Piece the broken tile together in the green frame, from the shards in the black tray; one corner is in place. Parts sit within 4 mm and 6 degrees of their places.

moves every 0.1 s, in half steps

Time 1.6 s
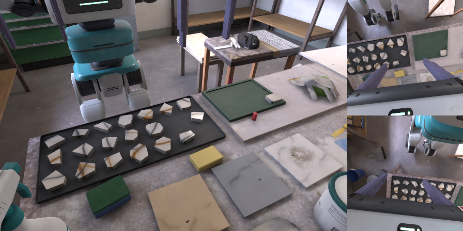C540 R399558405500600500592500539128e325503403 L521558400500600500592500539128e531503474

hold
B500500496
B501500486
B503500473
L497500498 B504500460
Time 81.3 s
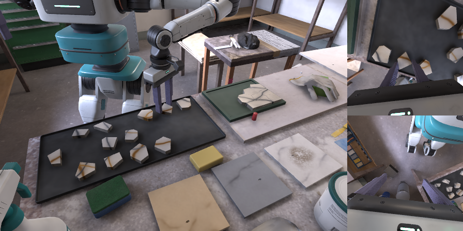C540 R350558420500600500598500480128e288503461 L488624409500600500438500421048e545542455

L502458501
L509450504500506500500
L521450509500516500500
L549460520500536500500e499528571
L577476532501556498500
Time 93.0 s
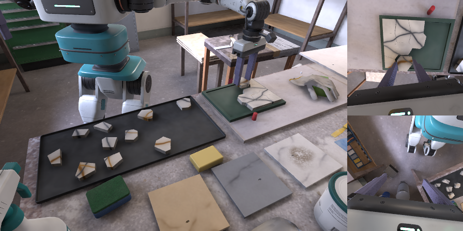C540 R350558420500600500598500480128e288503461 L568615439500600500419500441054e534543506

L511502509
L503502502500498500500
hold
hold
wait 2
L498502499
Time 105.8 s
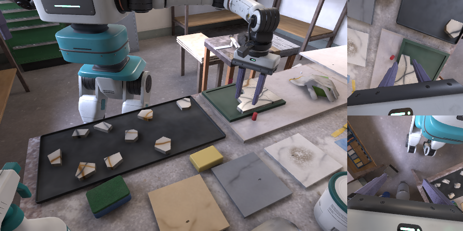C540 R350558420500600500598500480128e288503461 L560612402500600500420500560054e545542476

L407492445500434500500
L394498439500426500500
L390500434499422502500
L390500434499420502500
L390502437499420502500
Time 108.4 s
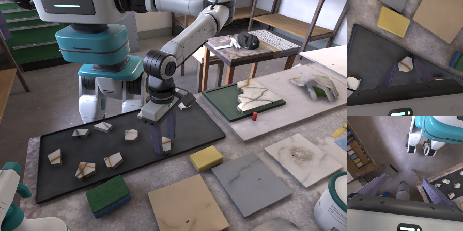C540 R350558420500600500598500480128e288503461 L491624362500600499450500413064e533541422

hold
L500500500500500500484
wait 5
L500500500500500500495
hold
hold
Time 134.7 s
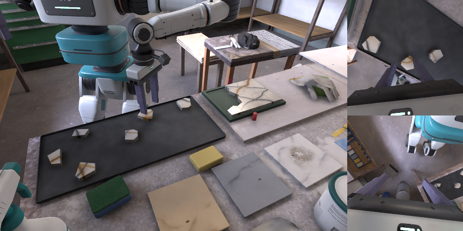C540 R350558420500600500598500480128e288504461 L474617401501600500454500411064e540542435

L483510501
L494504501501498503500
hold
L501500498
hold
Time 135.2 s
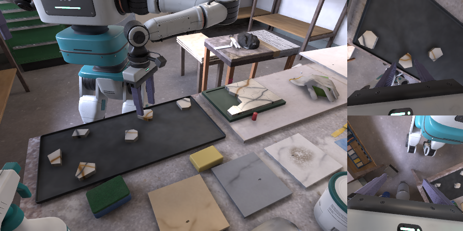C540 R350558420500600500598500480128e288504461 L472619401500600500456500410064e539543433

hold
hold
L500510500
L500518500
L500522500
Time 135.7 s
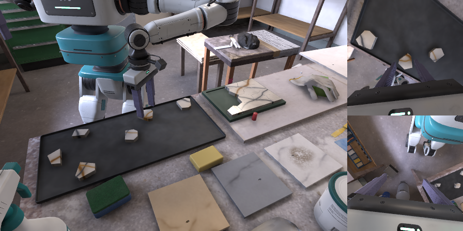C540 R350558420500600500598500480128e288504461 L472621401500600500456500410064e539543433

L500522500e499496494
L500516500
L501508498
L500504500
L500502500
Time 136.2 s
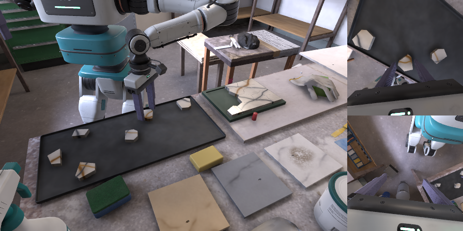C540 R350558420500600500598500480128e288504461 L472624401500600500456500410064e539543432

L500500500498500499483
hold
hold
hold
hold
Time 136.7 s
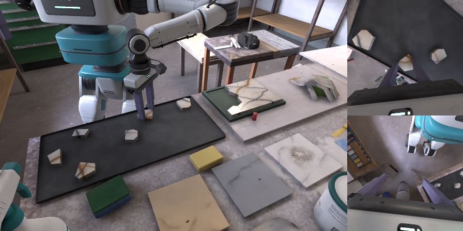C540 R350558420500600500598500480128e288504461 L472624401501600500456500410051e539543432

hold
hold
L500500500500500500495
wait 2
L500480500
L502458501
L506448502500506500500
L518450502502516501500
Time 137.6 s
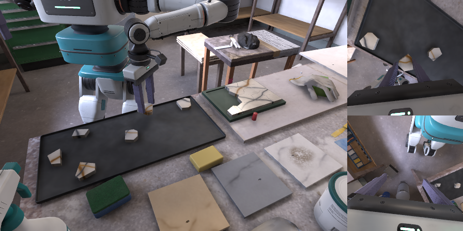C540 R349558420500600500598500480128e288504461 L473616401500600499452500412051e540542434

L543460504500538500500
L567474508500558500500
L586488511500574500500
L596496511501584498500
L599500513499588497500
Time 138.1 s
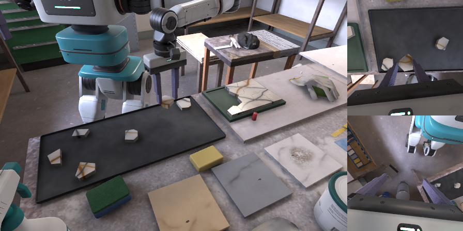C540 R350558420500600500598500480128e288504461 L494611403500600500410500457051e546540455

L599500513498588499500e505502590
L599500513500590500500e499504581
L599500513501590498500e496502567
L599500513499590497500e493500558
L598500512499588497500e491500549
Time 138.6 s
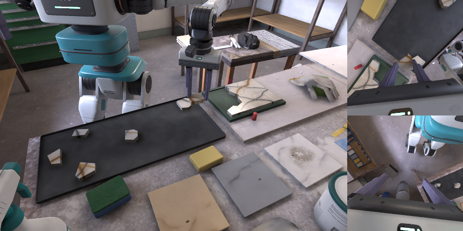C540 R350558420500600500598500480128e288504461 L522611407500600500407500538051e545540477

L600502511501590498500e494500539
L602504512501592498500e496500528
L595508512500586500500e495498523
L586510511498578499500e496498514
L571512509499564497500e500500507
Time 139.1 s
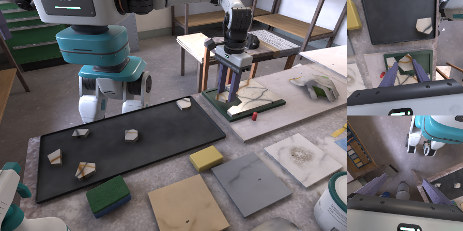C540 R350558420500600500598500480128e288504461 L547613410499600500461500592051e544540485

L553512506501548498500
L534508503501532498500
L516504501499516497500
L504502501499506497500
L502502501500502500500
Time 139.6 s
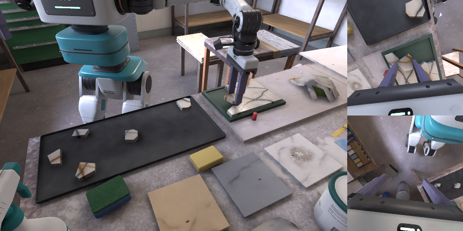C540 R349558420500600500598500480128e288504461 L553615410501600500480500598051e544540485

L500500500
hold
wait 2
L500502500
L498506499
L498510499500502500500
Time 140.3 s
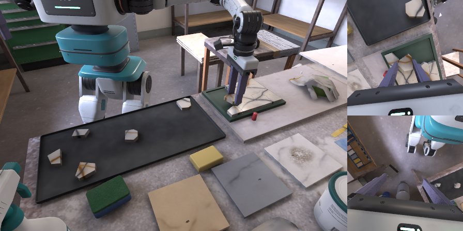C540 R350558420500600500598500480128e288504461 L553615410500600500480500598051e544540485

L500510500
L500510500
L501508498
L504508498
L503508499500500500510
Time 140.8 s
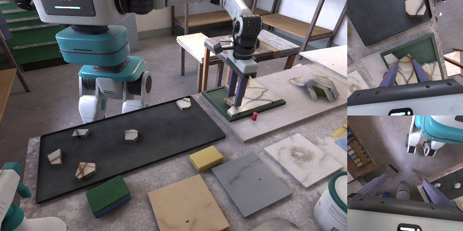C540 R350558420500600500598500480128e288504461 L554618410500600500481500598051e544540484

L500506500500500500505
hold
hold
L500500500
hold
hold
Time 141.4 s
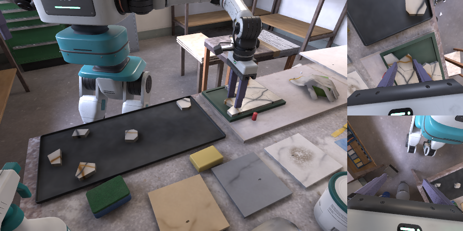C540 R350558420500600500598500480128e288504461 L554619410500600500481500598056e544540484

L500486500
L498472499
L492468494500498500500
L481470490500496500505e503506495
L452476471500494500500e507508478
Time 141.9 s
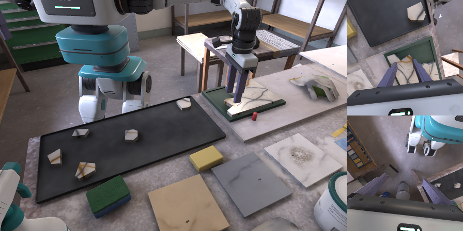C540 R350558420500600500598500480128e288504461 L550612408500600500479500598056e544540484

L424484452500492500509
L399492438500490500500
L385498434500488500500
L380500431500486500500
L379500429501486503500
